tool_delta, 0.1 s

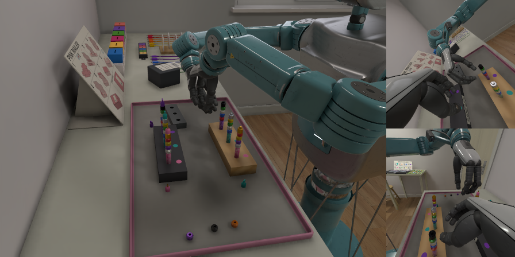R 73 411 784, 57 80 -19, -31 0 -95, 28, tips 15 25 125, 24 68 125, 6 68 125. L 35 351 684, 0 100 1, 49 1 -87, 24, tips 15 -27 124, 24 -66 125, 6 -66 125. Base. Camera 547, 1 54 84, 100 -3 0

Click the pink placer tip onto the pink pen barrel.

R524523480500490500500t500500500i500500500m500500500 L474514494500500481499t500500500i500500500m500499500
